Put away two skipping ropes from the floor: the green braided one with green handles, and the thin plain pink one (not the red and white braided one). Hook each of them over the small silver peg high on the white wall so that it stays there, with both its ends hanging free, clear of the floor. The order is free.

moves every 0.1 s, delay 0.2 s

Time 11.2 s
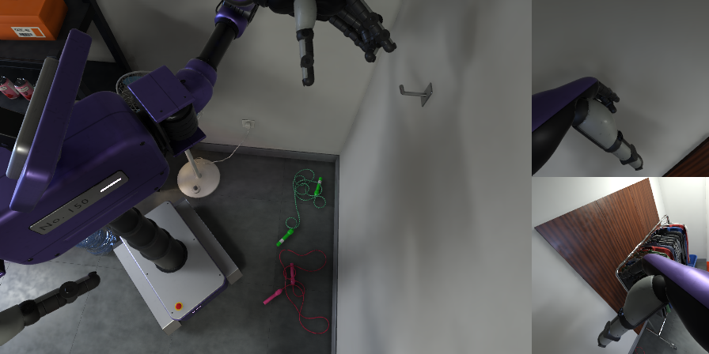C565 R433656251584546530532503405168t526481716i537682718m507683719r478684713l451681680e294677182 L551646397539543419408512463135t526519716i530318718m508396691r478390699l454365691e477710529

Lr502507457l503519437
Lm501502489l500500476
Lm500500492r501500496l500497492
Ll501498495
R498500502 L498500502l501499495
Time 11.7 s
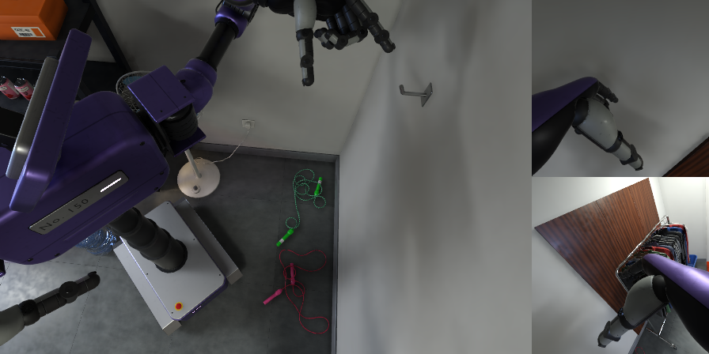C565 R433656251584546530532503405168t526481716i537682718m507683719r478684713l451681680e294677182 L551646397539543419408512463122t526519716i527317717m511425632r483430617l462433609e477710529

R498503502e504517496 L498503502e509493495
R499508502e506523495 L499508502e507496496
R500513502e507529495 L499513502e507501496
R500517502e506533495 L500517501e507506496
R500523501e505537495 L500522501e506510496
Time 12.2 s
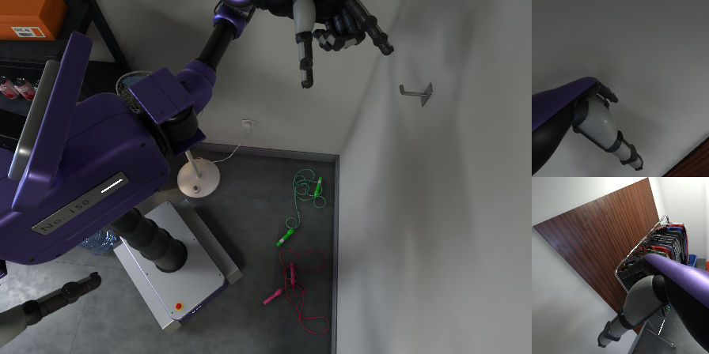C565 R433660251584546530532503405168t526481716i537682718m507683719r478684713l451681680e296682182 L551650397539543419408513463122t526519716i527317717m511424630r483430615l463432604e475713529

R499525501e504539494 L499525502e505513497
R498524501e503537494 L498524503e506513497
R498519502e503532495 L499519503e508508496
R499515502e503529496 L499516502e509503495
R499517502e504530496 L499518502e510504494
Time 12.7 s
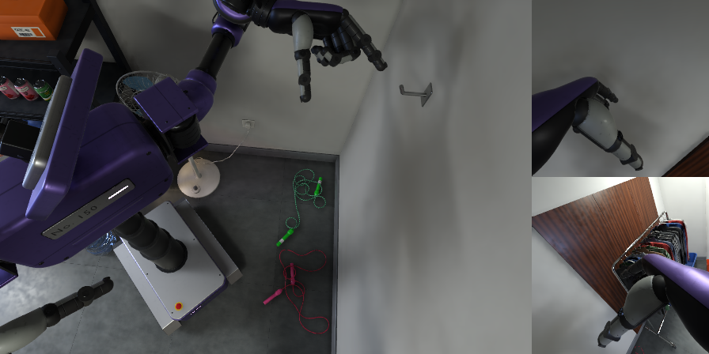C565 R433673251584545530532503405168t526481716i537682718m507683719r478684713l451681680e297695181 L551662397539542418408513463122t526519716i527317717m511424630r483430615l463432604e471724531

R499519502e504531496 L499518502e511506494
R500518502e503531496 L499518501e511507494
R500519502e503532496 L499519502e511508494
R499520502e504533495 L499521502e510509494
R499517502e504531495 L499518501e510507494
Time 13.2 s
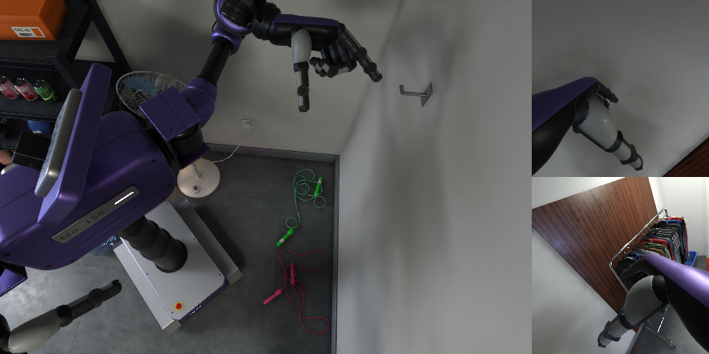C565 R433684251584546530532503405168t526481716i537682718m507683719r478684713l451681680e299706180 L551673397539543419408513462122t526519716i527317717m511424630r483430615l463432604e469734531

R499516502e503530496 L499516501e511506494
R499520502e503533495 L499520502e510508494
R499521502e504534495 L499521502e510509494
R499520501e504533495 L499520502e509510494
R499519501e503532495 L499519502e509508494
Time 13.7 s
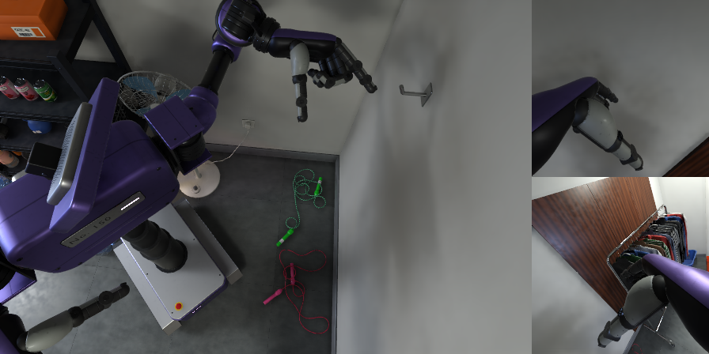C565 R433695251584546530532503405168t526481716i537682718m507683719r478684713l451681680e300718180 L551684397539543419408513463122t526519716i527317717m511424630r483430615l463432604e468744531

R498519502e503532495 L498519502e509508495
R499518502e503530495 L498518502e509507495
R499515502e503528496 L499516502e510505494
R499517502e504530496 L499517502e510505494
R499517502e504530495 L499517502e509506494
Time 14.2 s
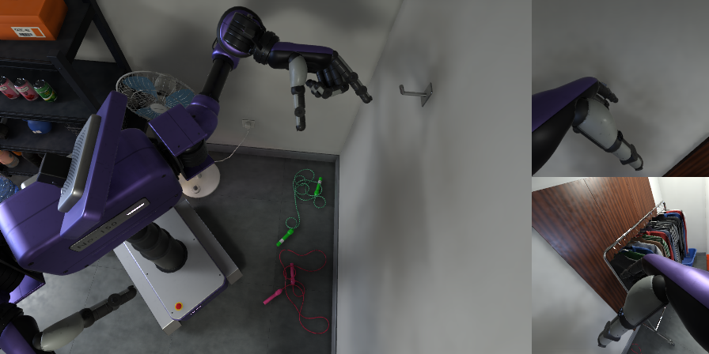C565 R433705251584546530532503405168t526481716i537682718m507683719r478684713l451681680e302728179 L551694397539543419408513462122t526519716i527317717m511424630r483430615l463432604e466755531

R499518502e504531495 L499518502e508507495
R499516502e504530495 L499517502e507506495
R499513502e504528496 L499514502e508504494
R498508502e504523496 L498508502e509499494
Re503517496 L498503502e509493495
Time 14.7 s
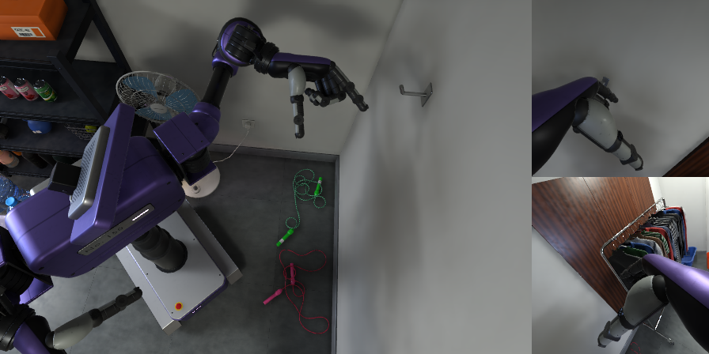C565 R433714251584546530532503405168t526481716i537682718m507683719r478684713l451681680e304738178 L551704397539543419408513462122t526519716i527317717m511424630r483430615l463432604e464764530

Le509489496
hold
hold
R500500501 L500500501
hold
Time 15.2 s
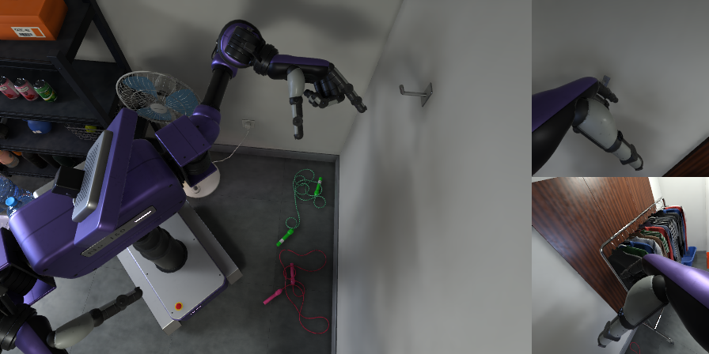C565 R433715251584546530532503405168t526481716i537682718m507683719r478684713l451681680e305739178 L551705397539543419408513462122t526519716i527317717m511424630r483430615l463432604e463765530

hold
R499500502 L499501502
R499504501e501516496 L499504501e509493496
R500510501e502522495 L500509501e508497495
R500515501e503528495 L500515501e508502495
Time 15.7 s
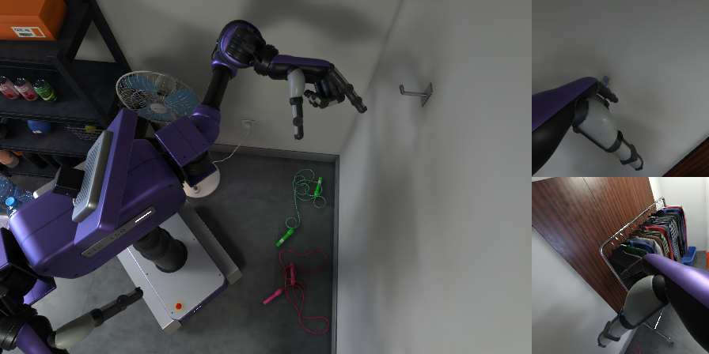C565 R433716251584546530532503405168t526481716i537682718m507683719r478684713l451681680e305740178 L551705397539543419408513463122t526519716i527317717m511424630r483430615l463432604e463765530

R500519501e503531494 L500519501e507507495
R499522501e502534493 L499522501e506510496
R499520501e502532494 L499520501e506508495
R499521501e503532494 L499521501e507509495
R500518501e504529495 L499518501e509505494
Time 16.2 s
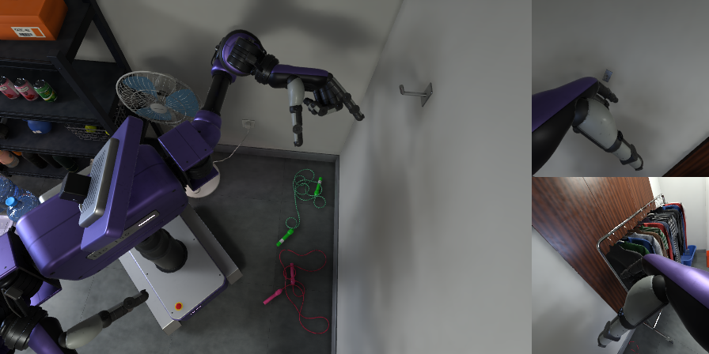C565 R433727251584545530532503405168t526481716i537682718m507683719r478684713l451681680e306751177 L551716397539543418408513463122t526519716i527317717m511424630r483430615l463432604e461775530

R500517501e503529495 L500517501e509505494
R499517502e504529495 L499517502e509505494
R499517501e504529494 L499517502e509506494
R500515501e503527495 L499515502e509504494
R499516502e503528495 L499516501e509504494
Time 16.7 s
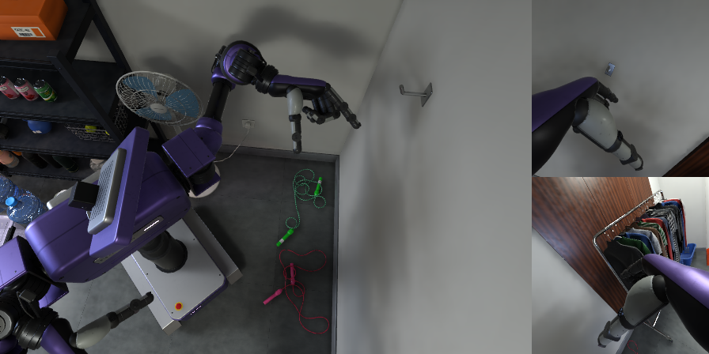C565 R434737251584546530532503405168t526481716i537682718m507683719r478684713l451681680e308760175 L551726397539543419408513462122t526519716i527317717m511424630r483430615l463432604e460786529

R499517502e503529494 L499517501e508505494
R499516501e503528494 L500516501e509505494
R500514501e503527494 L500515501e509504494
R499514502e503527495 L499514502e509503494
R499516501501500501500e503527494 L499516502501500501500e508504494
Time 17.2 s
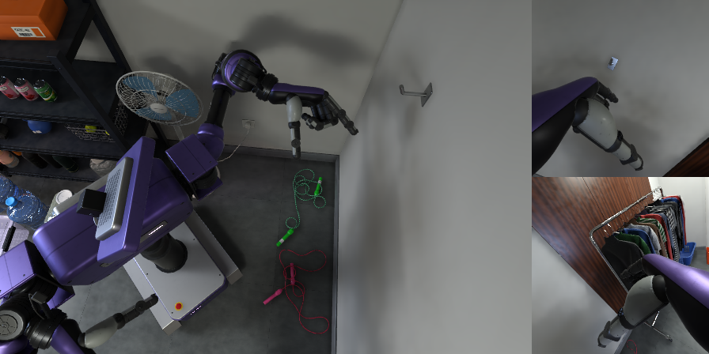C565 R434746251584546530532503405168t526481716i537682718m507683719r478684713l451681680e310769174 L552735396539543419408513462122t526519716i527317717m511424630r483430615l463432604e459795528

R499518501e504530494 L499519501e507507494
R499521501e505533493 L499521501e507511494
R500520501e505534493 L500520501e507513494
R499520502e504534492 L499520502e507514494
R499522502e504534492 L499522502e506515494
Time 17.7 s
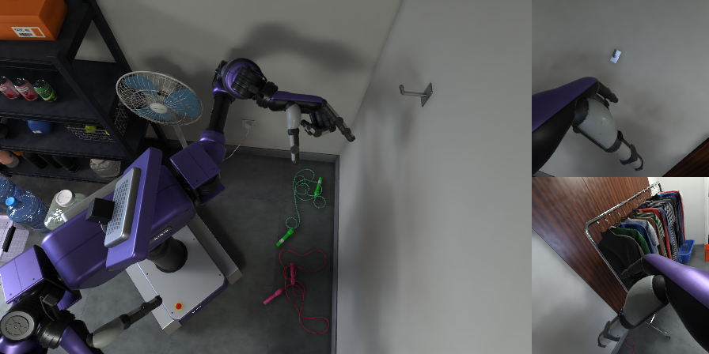C565 R434757250584546530532504405168t526481716i537682718m507683719r478684713l451681680e313779173 L552746396539544419408512462122t526519716i527317717m511424630r483430615l463432604e457805527

R499522502e505534492 L499522501e506514494
R499521502e506533492 L499522501500500500500e505514494
R499521503e505533492 L498521502e504514494
R499518503e505531493 L498519503e505513494
R499514503499499500500e506529493 L498515503500500500500e506510494
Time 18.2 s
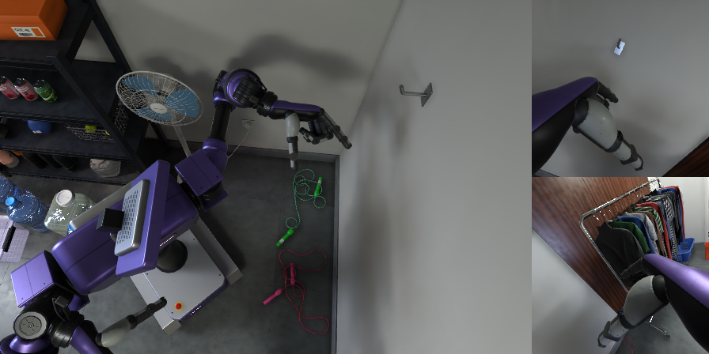C565 R434769251584546530532504405168t526481716i537682718m507683719r478684713l451681680e316790171 L551758397539543419408512462122t526519716i527317717m511424630r483430615l463432604e456819525

R498509502e504524494 L498510503e506504495
R498504502 L498505503e505497497
R498500503500500499500 L498500503500500500500e506492498
L499500502e507489498
Le508488498
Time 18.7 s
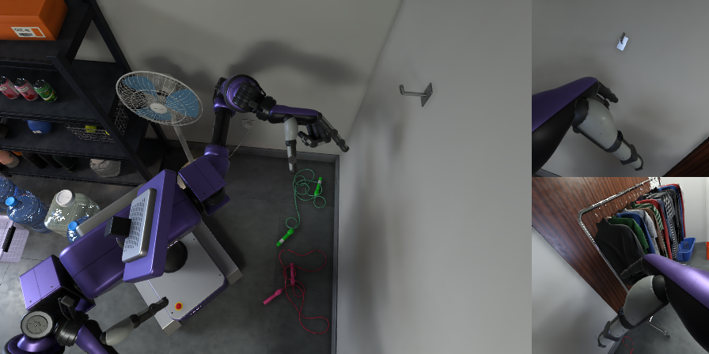C565 R433773251584546530532503405168t526481716i537682718m507683719r478684713l451681680e318795170 L551763398539543419408513462122t526519716i527317717m511424630r483430615l463432604e454826523

hold
hold
R499499501
hold
hold
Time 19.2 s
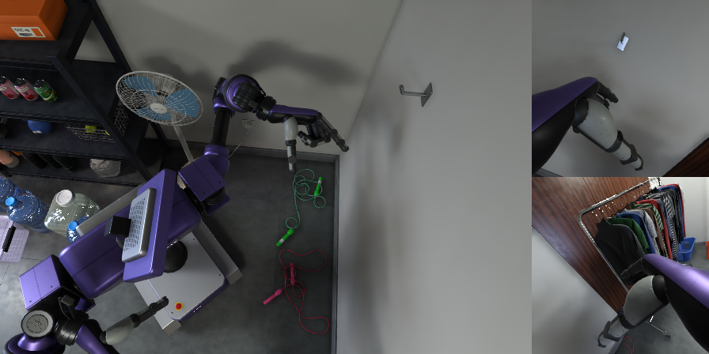C565 R433774251584545530532503405168t526481716i537682718m507683719r478684713l451681680e318795170 L551763397539543419408512462122t526519716i527317717m511424630r483430615l463432604e454826523

hold
hold
hold
hold
hold
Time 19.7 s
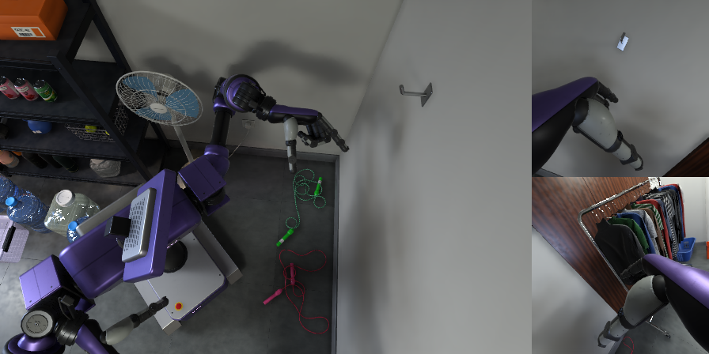C565 R433774251584546530532503405168t526481716i537682718m507683719r478684713l451681680e318795170 L551763397539543419408512462122t526519716i527317717m511424630r483430615l463432604e454826523

hold
hold
hold
hold
hold
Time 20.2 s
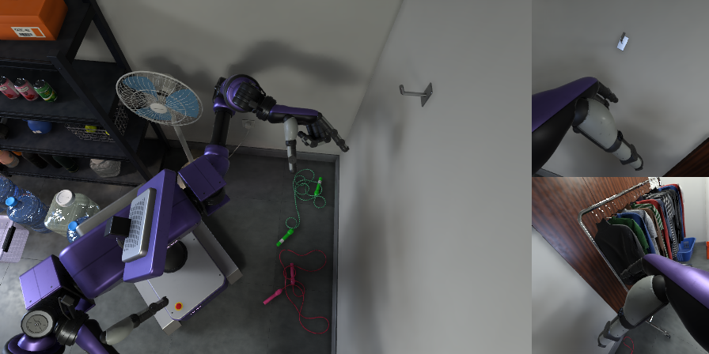C565 R433774251584546530532503405168t526481716i537682718m507683719r478684713l451681680e318795170 L551763397539543419408512462122t526519716i527317717m511424630r483430615l463432604e454826523

hold
hold
hold
hold
hold
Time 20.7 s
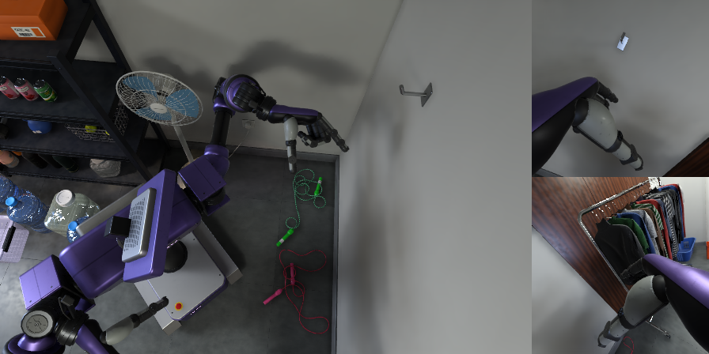C565 R433774251584546530532503405168t526481716i537682718m507683719r478684713l451681680e318795170 L551763397539543419408512462122t526519716i527317717m511424630r483430615l463432604e454826523

hold
hold
hold
L507509494503501504500t500495501i499512502e533487493
L517521486506501508500t500488501i499519502e546480490
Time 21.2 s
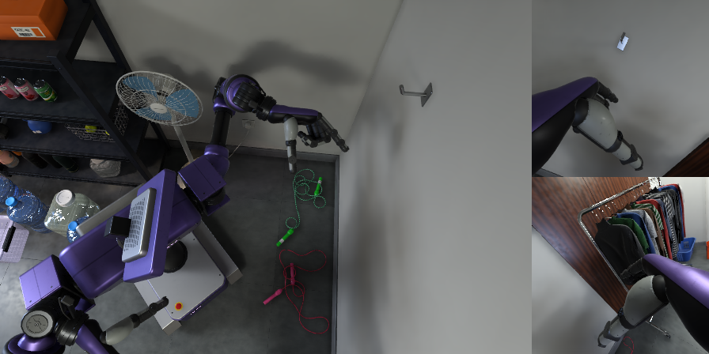C565 R433774251584546530532503405168t526481716i537682718m507683719r478684713l451681680e318795170 L551763397539543419408512462122t526519716i527317717m511424630r483430615l463432604e454826523

L528534477508501512500t500488501i500517501e541467488
L530541473507499514500t500487500i500513500e534459486
L531548472506496515500t500487500i500513500
L532554473504493514500t500487500i500514500
L531558474503491512500t500487500i500513500
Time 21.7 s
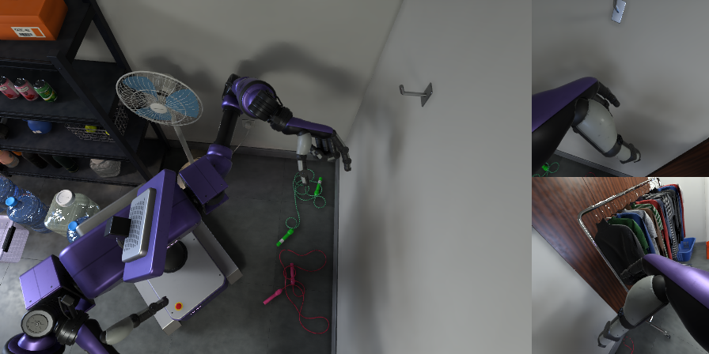C565 R433774251584545530532503405168t526481716i537682718m507683719r478684713l451681680e318795170 L564783386528560425408495462091t527500717i526342719m511424630r483430615l463432604e470814519

L528559476502488511500t500487500i500513500
L524560478502487510500t500488500i500513500
L522562480503487508500t500489500i500512500e542469474
L519564482504487507500t500489500i500512495e548474471
L517566484504488507500t499489500i500512489
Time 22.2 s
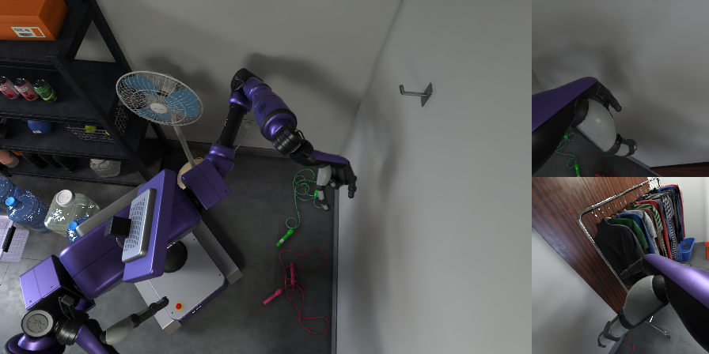C565 R433774251584546530532503405168t526481716i537682718m507683719r478684713l451681680e318795170 L579816374528569433420478445061t527481717i526364719m511424630r483430615l463432604e483799511

L514567485506489506500t500490500i502512481
L512567487507490505500t500490495i503511484
L510568490508492505500t500490489i502509491
L509568493508494504500t501490484i501503497
L507569495508495503500t501491482i500503499
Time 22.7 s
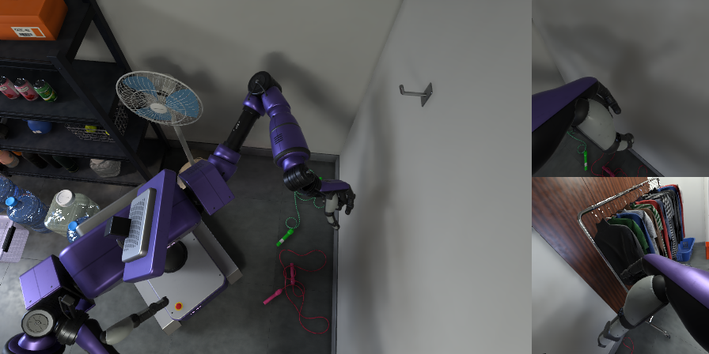C565 R433774251584546529532503405168t526481716i537682718m507683719r478684713l451681680e318795170 L587849367531577445434476429036t527466715i529382699m511424630r483430615l463432604e500792501

L504570496508496503500t502490490
L502570498508497503500t500494502i500507498m500500498r499500498l500499498
L500570501508498503500t499504507i500501500m500499500r499500500l500499500
L498570503508499503500t500501499r500500501l500500501
L496570504507500503500t501499493
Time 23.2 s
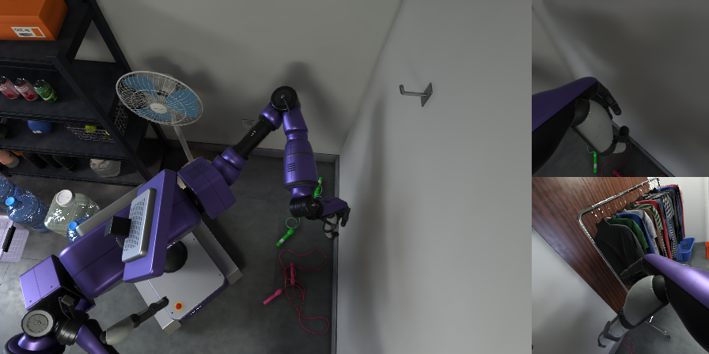C565 R433774251584546530532503405168t526481716i537682718m507683719r478684713l451681680e318795170 L591891365529588461441484421021t528453702i530388697m511424628r482430614l463431603e527801484

L494570506507500502500t502495493m500500501
L492569507507500502500t501497497
L490569508506500503500t500498500
L488569509505500503500t500499500
L486569510505500503500t500498500
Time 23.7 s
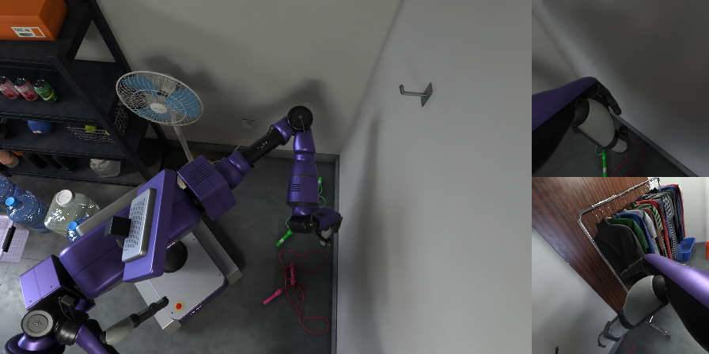C565 R433774251584546530532503405168t526481716i537682718m507683719r478684713l451681680e318795170 L587929369523593473441492420020t529451695i529386698m511424629r483430616l463432605e540823475

L485568510505500502500t500499500
L484568511505499502500
L482567512505499503500
L481567512504498503500
L480567512504498503500e494563488
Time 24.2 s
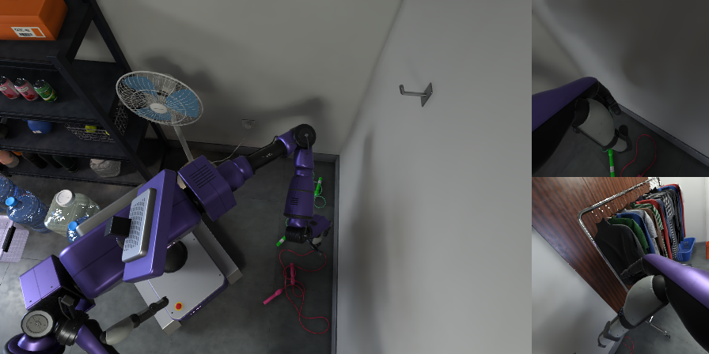C565 R433774251584546530532503405168t526481716i537682718m507683719r478684713l451681680e318795170 L579967374517597482441496419019t529450696i529386698m511424630r483430616l463432605e543851471

L480567512504498503500e492562486
L480565512504497503500e489561486
L479561512504496503500
L481556511504496502500
L480557511504496502500
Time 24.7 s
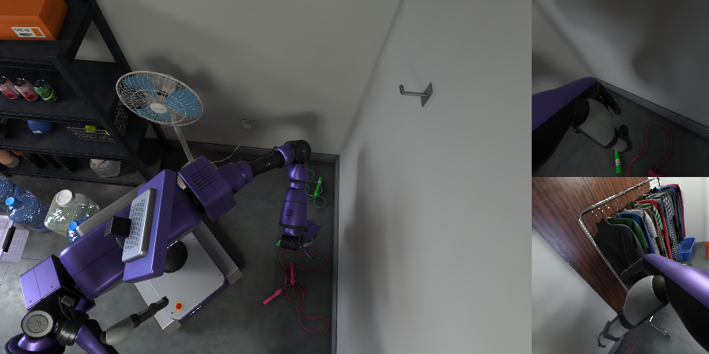C565 R433774251584546530532503405168t526481716i537682718m507683719r478684713l451681680e318795170 L569999381511599491445499417019t529450696i529386698m511424630r483430616l463432605e539878466

L478561512504496503500
L477564514504495503500
L476564515503494503500
L477562514502494503500e479543483
L478558514502495503500e480537483
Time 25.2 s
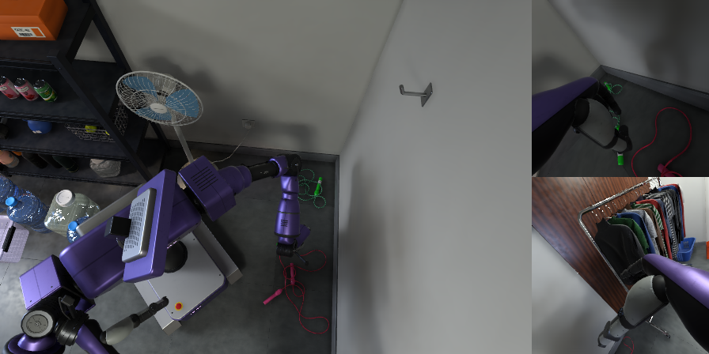C565 R433774251584546530532503405168t526481716i537682718m507683719r478684713l451681680e318795170 L557999389505600499453502412019t529450696i529386698m511424630r483430616l463432605e529903460

L480550512501496502500e481532486
L483541511499496501500e483526489
L486533509499497501500e487520492
L490525507499498501500e490515493
L493515504499499500500
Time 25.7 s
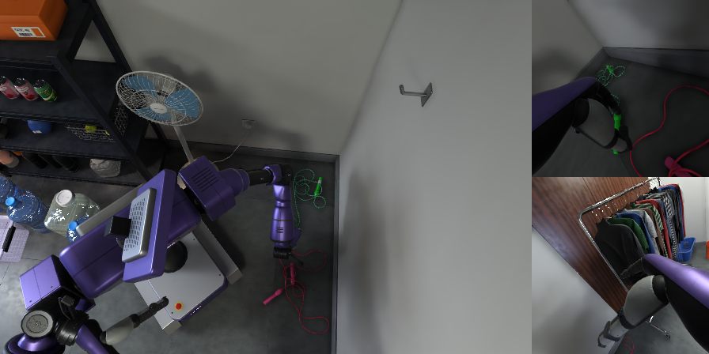C565 R433774251584546530532503405168t526481716i537682718m507683719r478684713l451681680e318795170 L547999395500600501460501408019t529450696i529386698m511424630r483430616l463432605e520917455

hold
L499499500
hold
hold
hold
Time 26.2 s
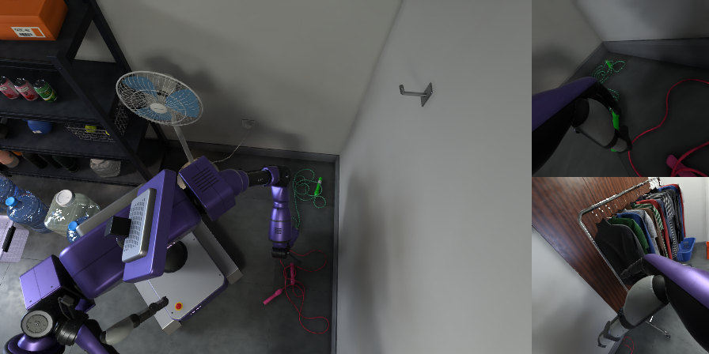C565 R433774251584546530532503405168t526481716i537682718m507683719r478684713l451681680e318795170 L545999396500600500461500408019t529450696i529386698m511424630r483430616l463432605e518919455

L501502494
L501504487
L502506481
L503507480
L502511484500501500500
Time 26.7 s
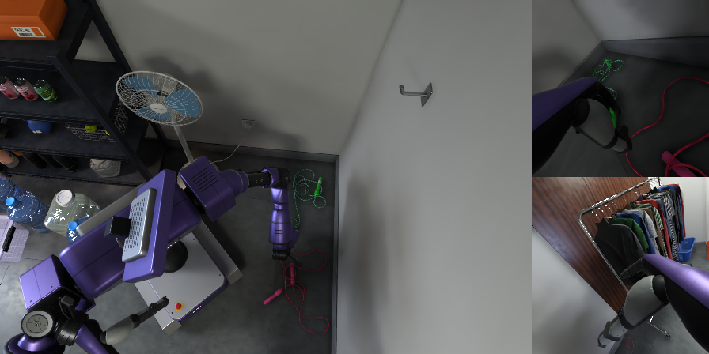C565 R433774251584546530532503405168t526481716i537682718m507683719r478684713l451681680e318795170 L546999391500600500461500408019t529450696i529386698m511424630r483430616l463432605e517922451

L500514491
L500513496
L500509499
hold
hold
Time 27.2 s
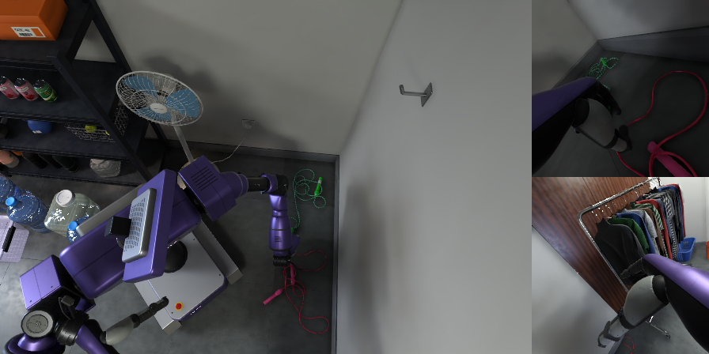C565 R433774251584546530532503405168t526481716i537682718m507683719r478684713l451681680e318795170 L547999386499600501460500408019t529450696i529386698m511424630r483430616l463432605e515928445

L500499501
hold
hold
L500501500
L500502500
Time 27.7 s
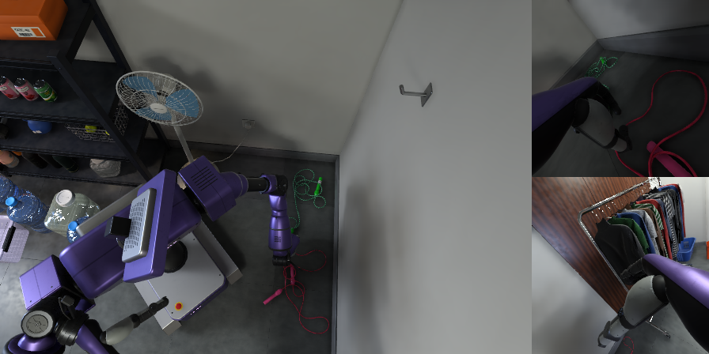C565 R433774251584546530532503405168t526481716i537682718m507683719r478684713l451681680e318795170 L546999386500600500460500408019t529450696i529386698m511424630r483430616l463432605e515928445

L500503500e500503492
L500503500
L500503500
L499503500
L500503500
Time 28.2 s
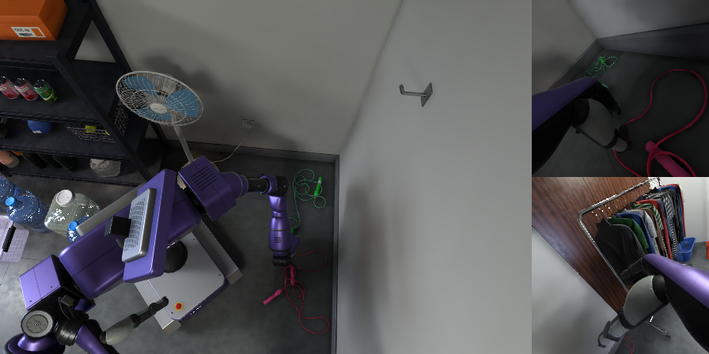C565 R433774251584546530532503405168t526481716i537682718m507683719r478684713l451681680e318795170 L546999386500600500460500408019t529450696i529386698m511424630r483430616l463432605e515928444

L500503500
L500503501
L500503500
L500503500
L500503500
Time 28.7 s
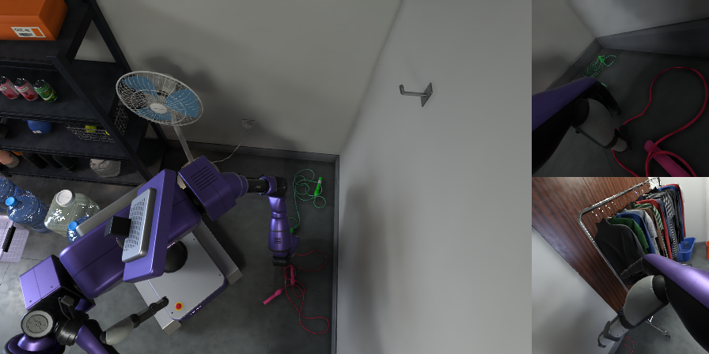C565 R433774251584546530532503405168t526481716i537682718m507683719r478684713l451681680e318795170 L547999386500600500460500408019t529450696i529386698m511424630r483430616l463432605e514929443

L500503500
L500503500
L500503500
L500503500
L500499500
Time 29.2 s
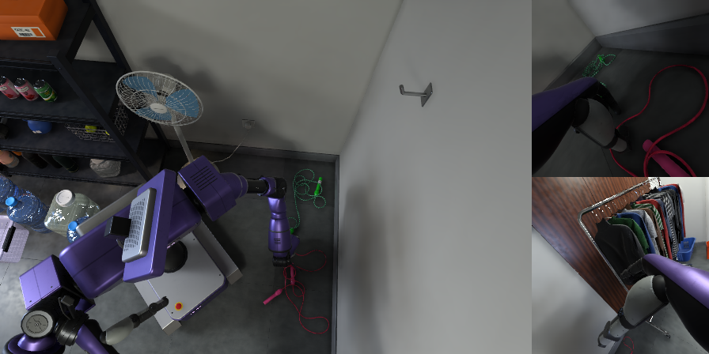C565 R433774251584546530532503405168t526481716i537682718m507683719r478684713l451681680e318795170 L547999386500600501460500408019t529450696i530386697m511424630r483430616l463432605e513930442

hold
R499499501
hold
hold
hold
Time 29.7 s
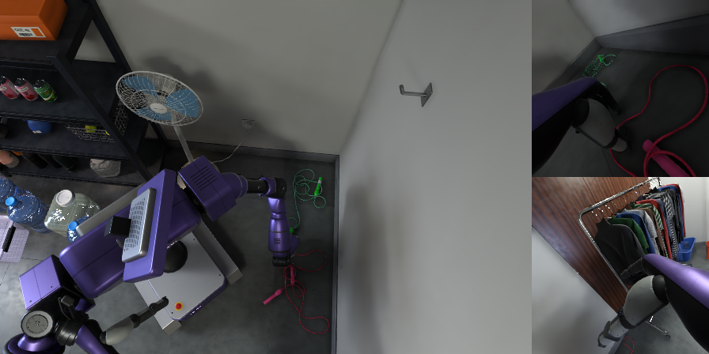C565 R433774251584546530532503405168t526481716i537682718m507683719r478684713l451681680e318795170 L547999386500600500460500408019t529450696i530386698m511424630r483430616l463432605e513930442

Lt500499500
Lt500495500i500505500
hold
Lt500496500
L499500499t500497500i501505500
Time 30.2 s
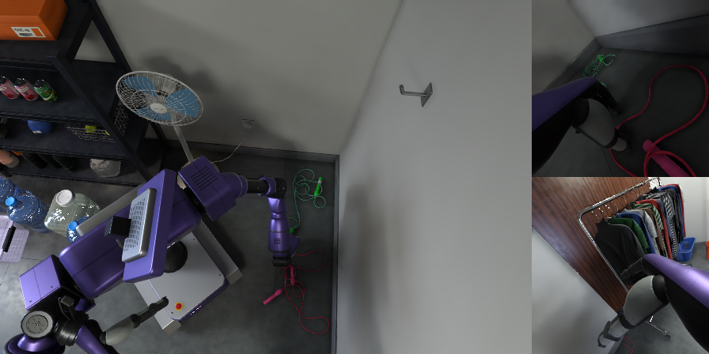C565 R433774251584546530532503405168t526481716i537682718m507683719r478684713l451681680e318795170 L547999386500600500460500408014t529446696i530388698m511424629r483430616l463432605e513930442

hold
Lt500498500i500505500
Lt500498500i500505500
Lt500498500i500505500
Lt500497500i501505500
